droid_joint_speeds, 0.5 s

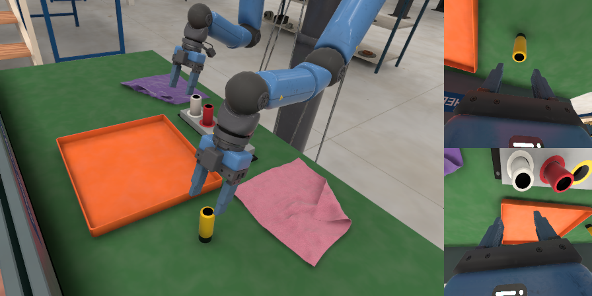R joints -6 -13 128 0 -95 0, 416 -182 143, 34 3 -94, -10 100 0, 64. L joints 1 31 70 0 -81 0, 696 224 136, 34 0 -94, -1 100 0, 59. Torso joints 747. Base. Camera 1006 490 569, -63 -50 -60, -68 73 10

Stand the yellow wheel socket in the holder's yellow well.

[0.00, 0.00, 0.00, 0.00, 0.00, 0.00, 0.32, 0.00, -0.01, -0.07, 0.00, 0.09, 0.00, 0.37, 0.000, 0.000, 0.000, 0.000]
